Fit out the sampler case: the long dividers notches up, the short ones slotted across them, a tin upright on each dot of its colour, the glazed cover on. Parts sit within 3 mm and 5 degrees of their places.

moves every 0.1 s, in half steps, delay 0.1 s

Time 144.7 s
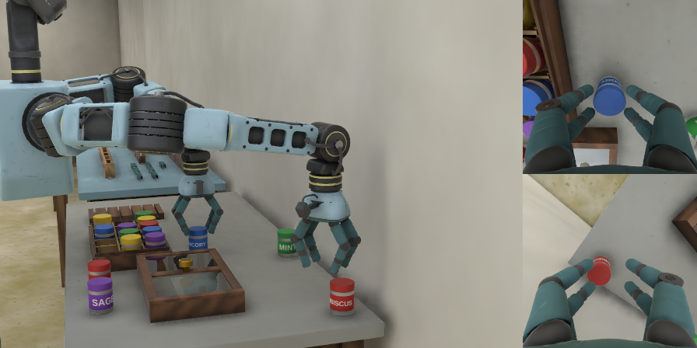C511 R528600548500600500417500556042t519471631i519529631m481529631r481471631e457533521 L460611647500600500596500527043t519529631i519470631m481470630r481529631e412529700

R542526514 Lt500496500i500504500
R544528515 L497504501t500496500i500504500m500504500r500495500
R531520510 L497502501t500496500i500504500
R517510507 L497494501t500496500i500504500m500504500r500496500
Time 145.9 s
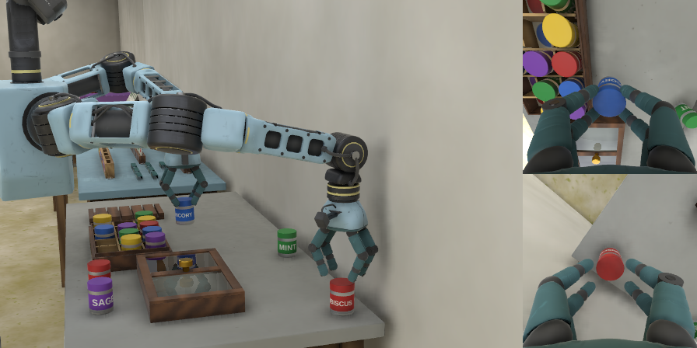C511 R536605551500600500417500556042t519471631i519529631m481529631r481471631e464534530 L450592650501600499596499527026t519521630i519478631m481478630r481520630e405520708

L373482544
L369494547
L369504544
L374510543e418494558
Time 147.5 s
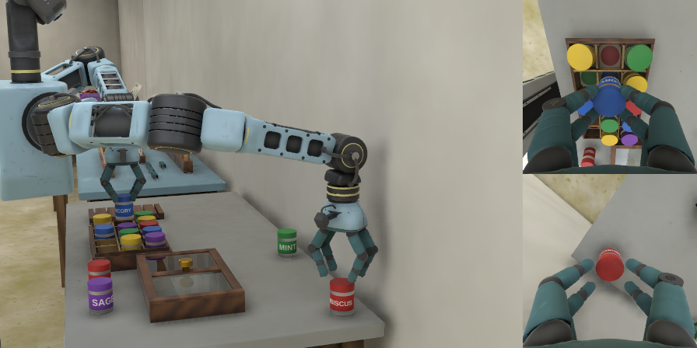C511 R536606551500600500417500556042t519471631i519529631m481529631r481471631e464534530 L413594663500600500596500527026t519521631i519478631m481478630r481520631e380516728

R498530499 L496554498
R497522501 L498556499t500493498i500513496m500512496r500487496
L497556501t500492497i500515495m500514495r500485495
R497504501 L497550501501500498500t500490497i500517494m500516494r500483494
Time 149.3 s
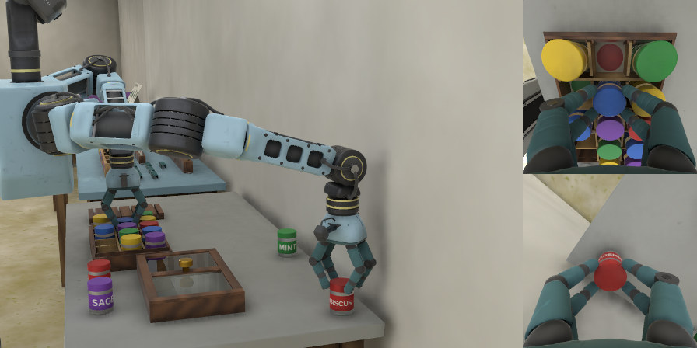C511 R536611551500600500417500556030t519478631i519524631m481525631r481476631e465536531 L413609663500600500596500527031t519523630i519476631m481476630r481523631e386522727

R495470502t500503499i500496499m500496499 L496442548500498500500t500503501m500498501r500504501
R493440505498498499500t500508497i500488497m500488497r500510497 L496452587500496500500
R480408519498492499500t500512496i500482494m500481494r500515495 L490470618
R462390536498486499500t500509497i500487496m500486496r500512496e477462471 L482486632500496500500r500499500
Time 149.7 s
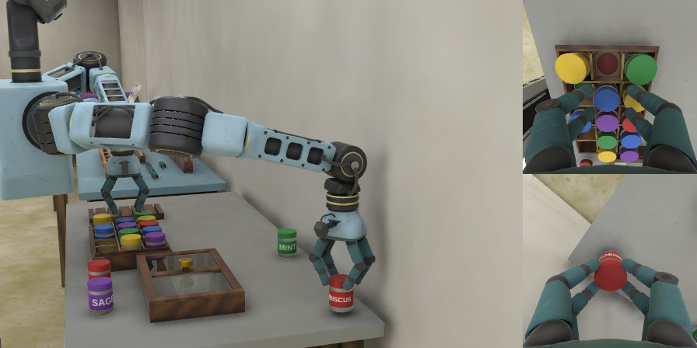C511 R536608551500600500417500556026t519480631i519522631m481523631r481478631e464535530 L413601669501600500596499528043t519529631i519471631m481471631r481530631e377520731

R439398558500482500500t500509497i500486495m500485495r500514495 L474496639500494500500
R420420575500480500500t499511496i500484494m500483494r500516494 L466500637
R405448589501480503500t499512496i500482494m500481493r500518493 L459500637502494501500
R396472598501480503500 L453502636
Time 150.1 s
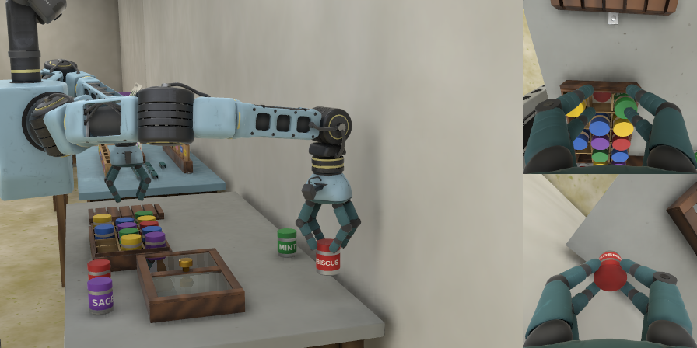C511 R530594557501600500413501550024t519481630i519521630m481522631r481479631e460530525 L411599687501600499595499530043t519529631i519470631m481471631r481529631e353525738

R390488604501480503500 L451502635502494501500
R389494606500478500500 L448504629
R388498608502478501500e501492503 L452506613504496502500
R388500608501478503500e508482514 L459506592
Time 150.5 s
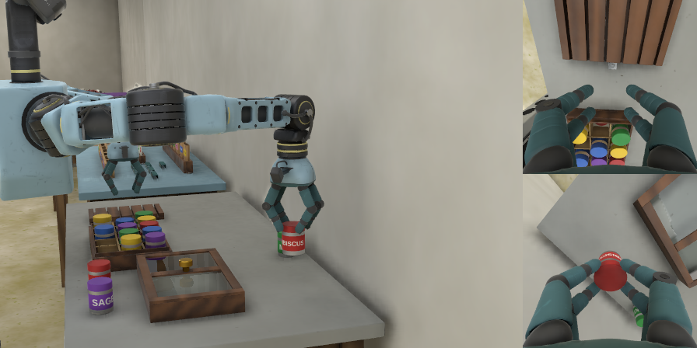C511 R512589574501600499408501539024t519481630i519521630m481522631r481479630e457530522 L403599711501600499594499533043t519529631i519470631m481471631r481529631e331536737

R388500608501480503500 L474506561504498502500
R388502605501480503500
R388502605501480503500
R388502605501480503500
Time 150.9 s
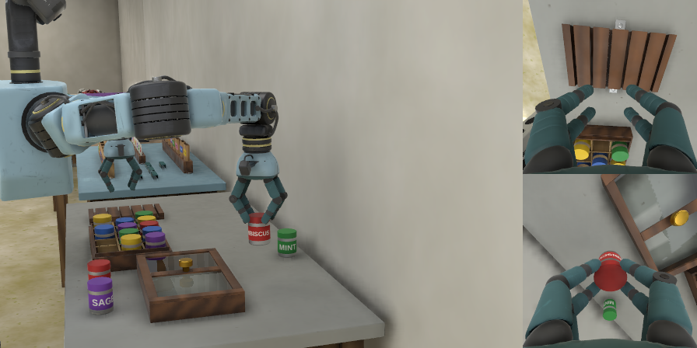C511 R495589591501600499404502528024t519481630i519521630m481522631r481479630e459527525 L399600723500600499594500534043t519529631i519470631m481471631r481529631e323540734

R388502605501478503500e536472568
R387502607501478503500e536466579
R387502607503478504500e535464590
R387502607504480502500e533468602
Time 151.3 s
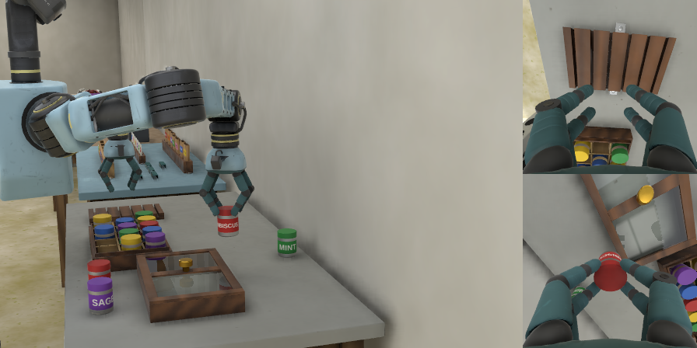C511 R478589608501600499401501517024t519481630i519521630m481522631r481479630e464523534 L398600723500600500594500534043t519529631i519470631m481471631r481529631e323540734

R387502607504480502500e528468611
R387502607501480503500
R387500607501480503500
R387500607501480503500
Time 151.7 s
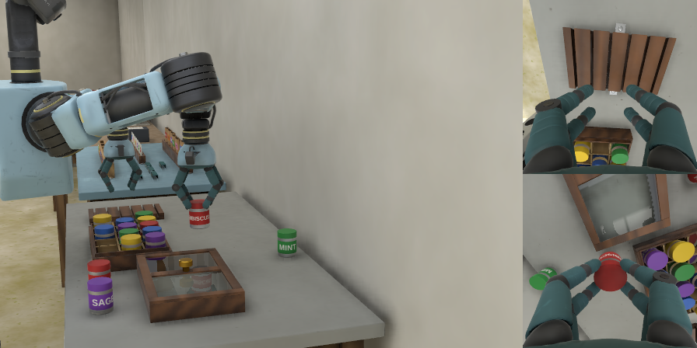C511 R461589625501600499400501506024t519481630i519521630m481522631r481479630e469518552 L398600723500600500594500534043t519529631i519470631m481471631r481529631e323540734

R387502607502478501500e497486638
R385502606504478502500e485488640
R385502606503478504500e474490639
R385502606503480504500
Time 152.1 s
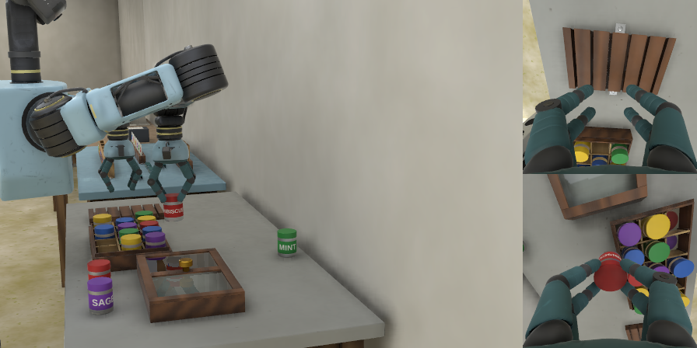C511 R444589642501600499400501495024t519481630i519521630m481522631r481479630e470515574 L398600723500600500594500534043t519529631i519470631m481471631r481529631e323540734

R387502607501480503500
R387502607502480501500
R388504605502480501500e435514626
R391510600504480502500e429518616
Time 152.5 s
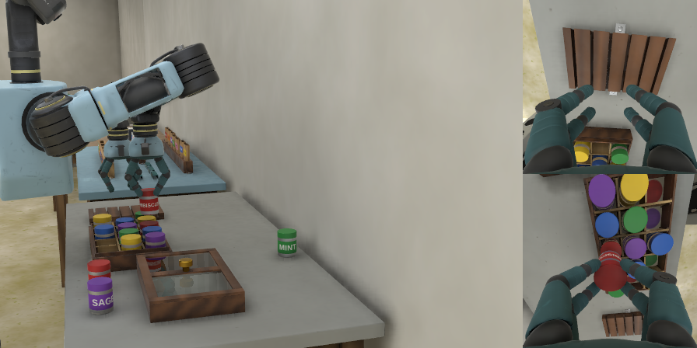C511 R429589657501600498401501485024t519481630i519521630m481522631r481479630e463515595 L398600723500600500594500534043t519529631i519470631m481471631r481529631e323540734

R404520584504484502500e434522596
R423528565504488502500t500510497e442524576
R450524541
R473514520502496501500
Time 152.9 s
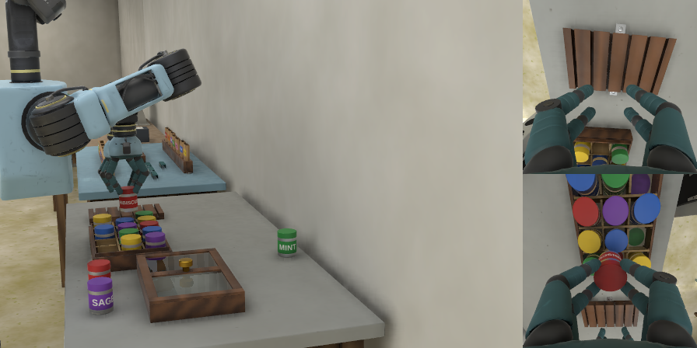C511 R412592673501600499403501475024t519481630i519521630m481522631r481479630e453518612 L398600723500600500594500534043t519529631i519470631m481471631r481529631e323540734

hold
R496502500t499507498i500488496m500487495r500512496
hold
R498500499502500501500m500487496
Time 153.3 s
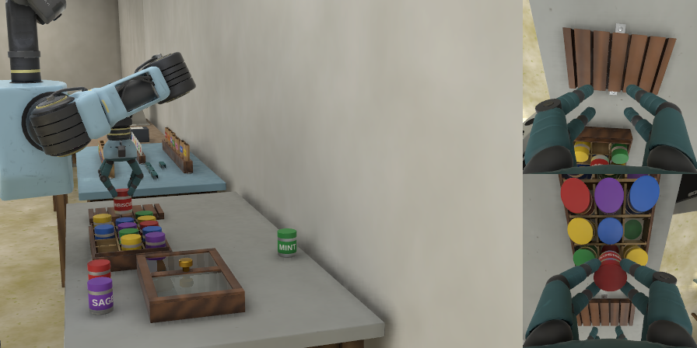C511 R409594676501600499404500473024t519481630i519521630m481522630r481479630e450519615 L398600723500600500594500534043t519529631i519470631m481471631r481529631e323540734

hold
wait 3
R500500496 L500498496
R501500494 L501498494
hold
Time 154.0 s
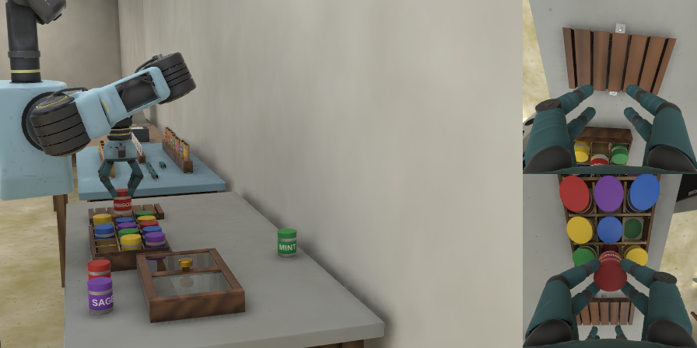C511 R409594676500600500404500473024t519481630i519521630m481522630r481479630e450520615 L398600723500600500594500534043t519529631i519470631m481471631r481529631e323540734

hold
L500498496
hold
hold
R498514495
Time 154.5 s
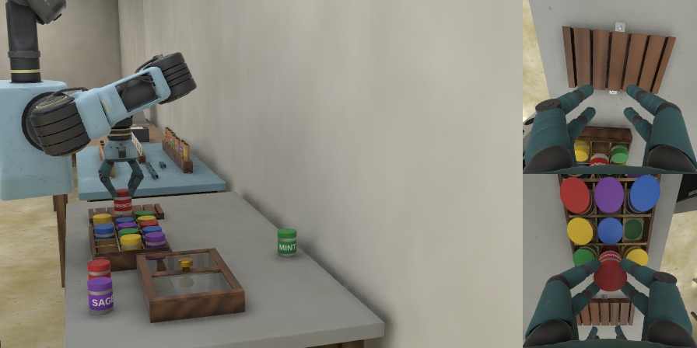C511 R409594676500600500404500473024t519481630i519521630m481522630r481479630e451520615 L399600723500600500594500534043t519529631i519470631m481471631r481529631e323540734

R498530495
R498546495
R498554495
R500556496
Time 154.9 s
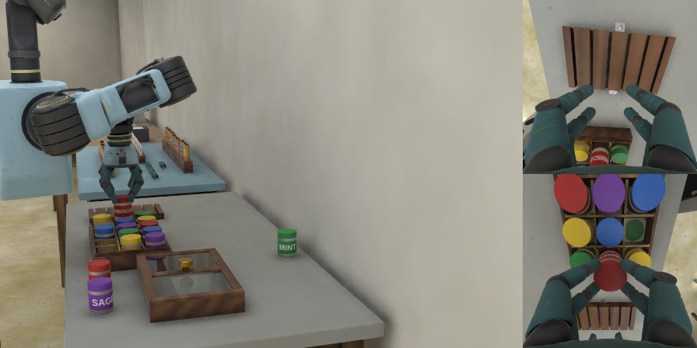C511 R409599676500600500404500473024t519481630i519521630m481522630r481479630e451521615 L399600723500600500594500534043t519529631i519470631m481471631r481529631e323540734

R499556497i500487496m500485496r500513496
R499548497t500509498i500485495m500483495r500515495
R499540497t500510497i500483494m500481494r500517494
R499526497t500511497m500481493r500518494
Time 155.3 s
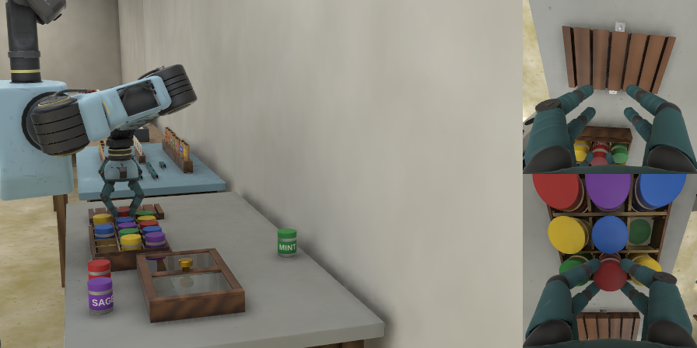C511 R409607676500600500404500473024t519481631i519521630m481522631r481479630e451526617 L399600723500600500594500534043t519529631i519470631m481471631r481529631e323540734

Rt499509498i500485495m500484495r500515495
R499504497t499507498i500488496m500487496r500512496
Rm500486496r500513496
Rt499509497i500485495m500484495r500516495
Rt499511497i500484494m500482494r500518494
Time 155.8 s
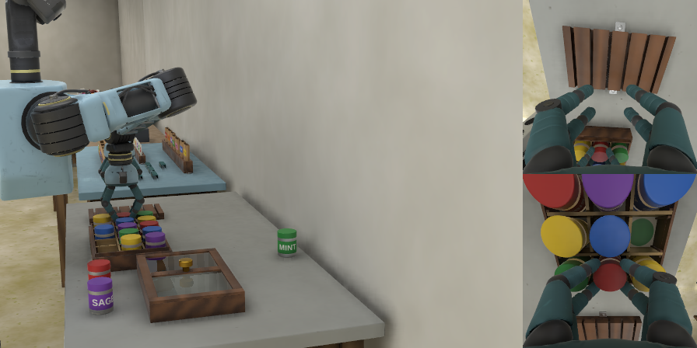C511 R409610676500600500404500473024t519480631i519521630m481522631r481478630e451528617 L399600723500600500594500534043t519529631i519470631m481471631r481529631e323540734

Rt500508497i500487495m500486495r500514495
Rt500503499i500496499m500495499r500505499
R499500497t500499500i500501500m500501500r500499500
R499498497t500497500i500503500m500503500r500497500e497494501
R499494497t500495500i500505500m500505500r500495500e498490499
R505470496t500491500i500508500m500508500r500492500e501480494
R516446493500504500500e510468482
R550440480500512500500t499496500i500503500m500502500r500497500
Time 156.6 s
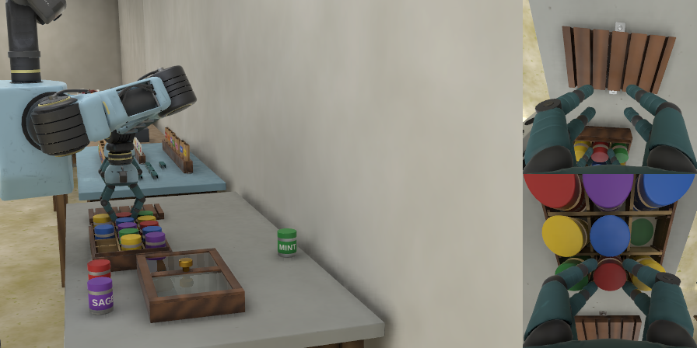C511 R409608676500600500404500473036t519474631i519526631m481527631r481473631e450526617 L399600723500600500594500534043t519529631i519470631m481471631r481529631e323540734

R585450467500522500500r500500501
R615470456500528500500
R630484450500532500500
R636494447500532500500e556494414
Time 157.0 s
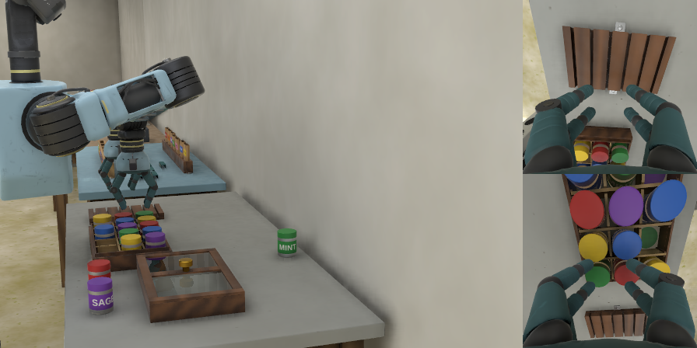C511 R418601673500600500402500480043t518470631i519529631m481530631r481470631e457521609 L399600723500600500594500534043t519529631i519470631m481471631r481529631e323540734

R636498447498532499500e548494417
R637498445498532499500e541496417
R638498448498534499500e534498421
R638500448499534497500e530502425
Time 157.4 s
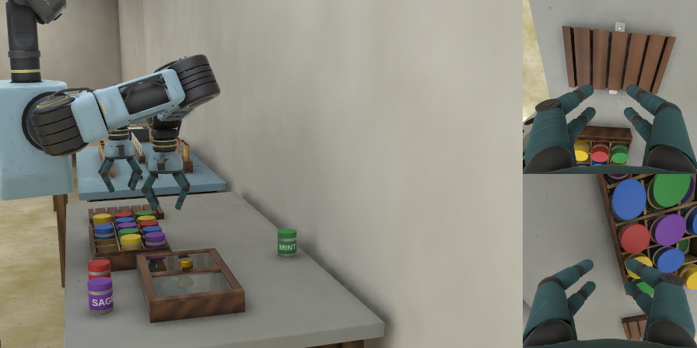C511 R442600664500600500400500500043t518470631i519529631m481530631r481471631e465521595 L399600723500600500594500534043t519529631i519470631m481471631r481529631e323540734

R638500448501534498500e525504429
R638500448501532498500
R638498448501532498500
R639500446499532497500
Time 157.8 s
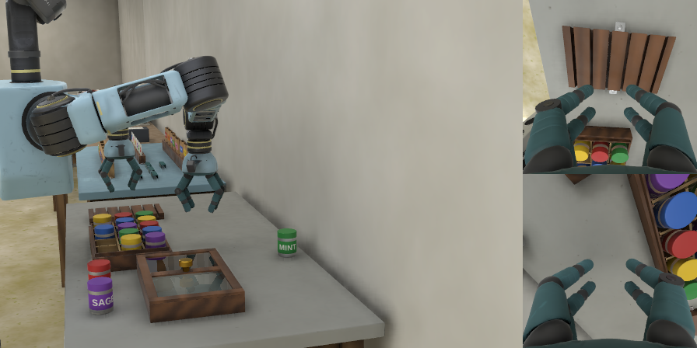C511 R464600656500600500402500518043t518470631i519529631m481529631r481471631e470521583 L399600723500600500594500534043t519529631i519470631m481471631r481529631e323540734

R639500446499534497500
R638500448499534497500e508514473
R636500447501534498500e506514476
R635504449501532498500e506518489
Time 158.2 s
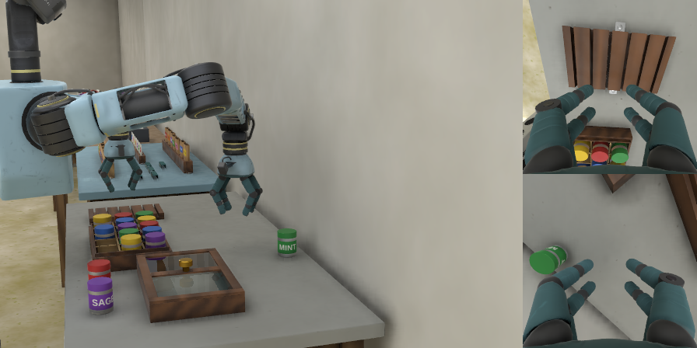C511 R484600649500600500406500533043t518470631i519529631m481529631r481471631e472524576 L399600723500600500594500534043t519529631i519470631m481471631r481529631e323540734

R630512450501532498500e505524498
R607526458499526497500
R579536468499522497500
R546532482
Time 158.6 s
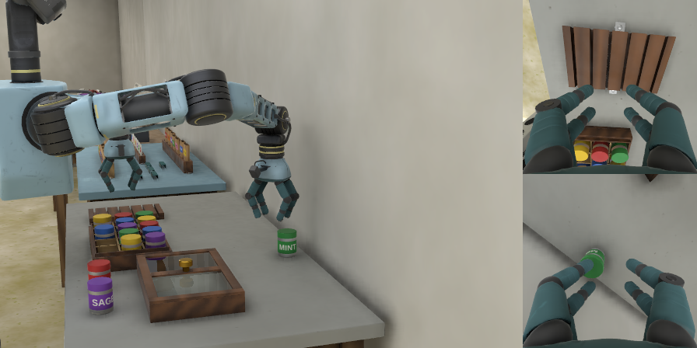C511 R507601641500600500414500551043t518470631i519529631m481529631r481471631e473527574 L399600723500600500594500534043t519529631i519470631m481471631r481529631e323540734

hold
R506508497
hold
hold
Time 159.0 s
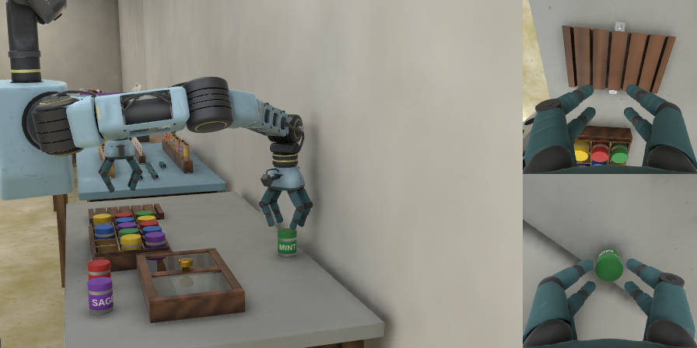C511 R513605638501600500417501556043t518470631i519529631m481529631r481471631e473531576 L399600723500600500594500534043t519529631i519470631m481471631r481529631e323540734

hold
hold
hold
R499498502
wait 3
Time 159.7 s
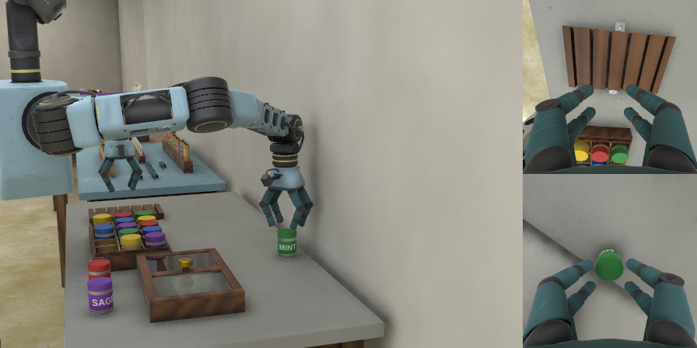C511 R513605639501600500417501556043t518470631i519529631m481529631r481471631e473531576 L399600723500600500594500534043t519529631i519470631m481471631r481529631e323540734

hold
R499510497502500496500
R499522497504500493500
R499532497
R499532497
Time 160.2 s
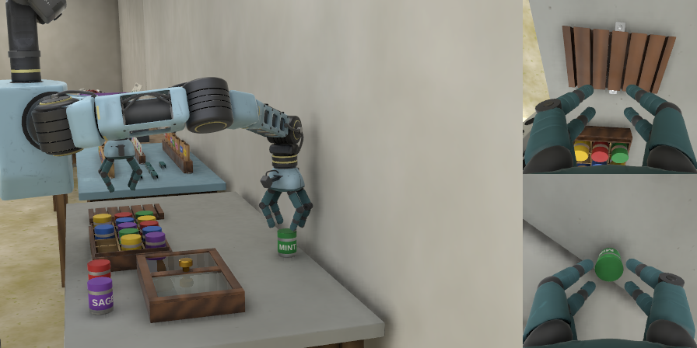C511 R513607639503600501417502556043t518470631i519529631m481529631r481471631e473531576 L399600723500600500594500534043t519529631i519470631m481471631r481529631e323540734

hold
R499512497
hold
hold
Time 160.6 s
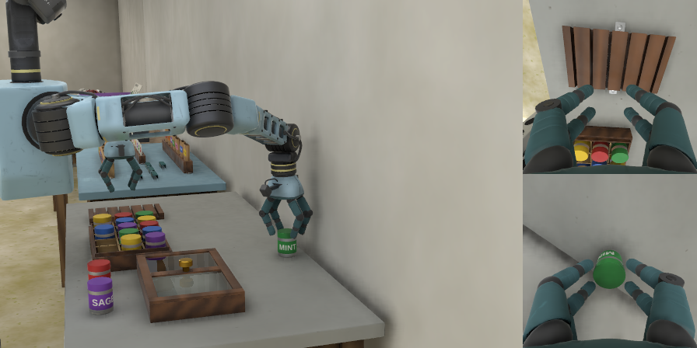C511 R514611639504600501417503556043t518470631i519529631m481529631r481471631e474533575 L399600723500600500594500534043t519529631i519470631m481471631r481529631e323540734

R498500499
hold
Rt500505500i500496500m500496500r500506499
R499500497498500499500
R499502497t500505500i500496500m500496500
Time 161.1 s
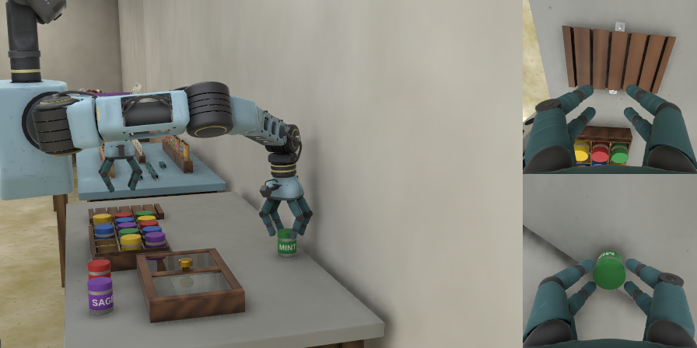C511 R513611639504600501417503556039t518473631i519528631m481528631r481473631e474533575 L399600723500600500594500534043t519529631i519470631m481471631r481529631e323540734

R499504497t500505500i500496500m500496500r500505500
Rt500505500i500496500m500496500
Rt500505500i500496500m500496500r500504500
R496494498t500502500i500497500
R496472498500498500500t500506498i500490497m500490497r500510497
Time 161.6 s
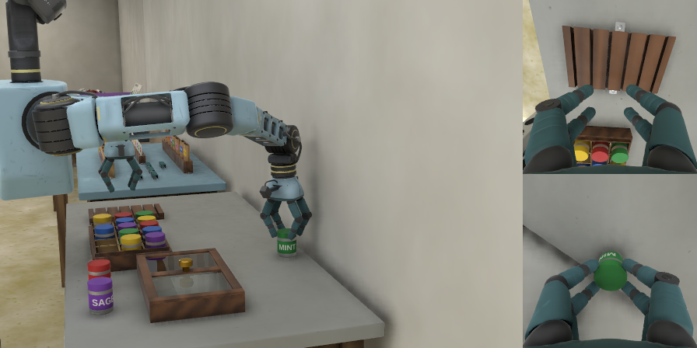C511 R514611639505600501417504556030t518478631i519524631m481524631r481478631e474533576 L399600723500600500594500534043t519529631i519470631m481471631r481529631e323540734

R494444499500496500500t500511496i500483494m500482494r500517494
R477412501500488500500t500512495i500481493m500481493r500519493e494450481
R453394506500480500500t500511496i500482494e492438477
R423400512500474500500
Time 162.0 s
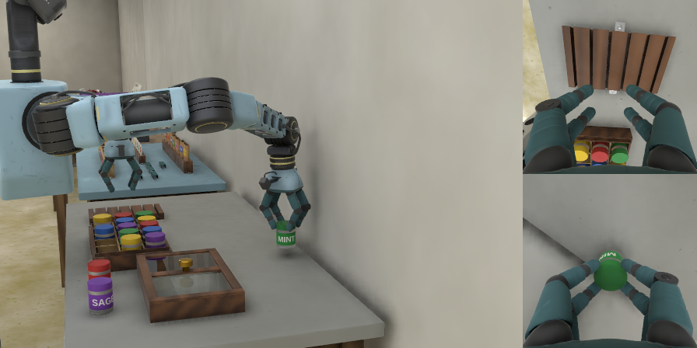C511 R513605639505600501416503554026t519480630i519522630m481522630r481480630e473530574 L399600723500600500594500534043t519529631i519470631m481471631r481529631e323540734

R395418517500472500500
R373446519500470500500
R360470521499470502500e491466488
R355486523499470502500e491470500
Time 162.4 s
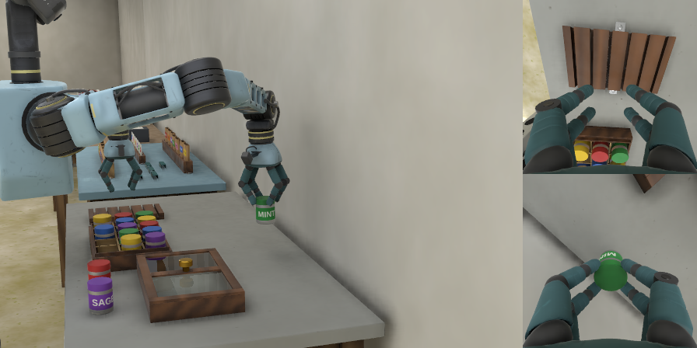C511 R501592641505600502410504543025t519481630i519522630m481522630r481480630e472521569 L399600723500600500594500534043t519529631i519470631m481471631r481529631e323540734

R352496524499470502500e492476511
R350500525499470502500e493480521
R350500525499468502500e493482530
R350500525501468503500e490482540
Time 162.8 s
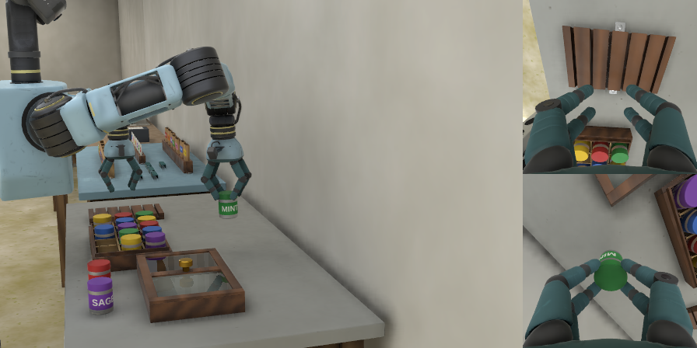C511 R479589645505600502404504528025t519481630i519522630m481522630r481480630e470516570 L399600723500600500594500534043t519529631i519470631m481471631r481529631e323540734

R351500523501470503500e487482548
R351500523501470503500e484484558
R351500523499470502500e481486567
R350502525499468502500e476490576
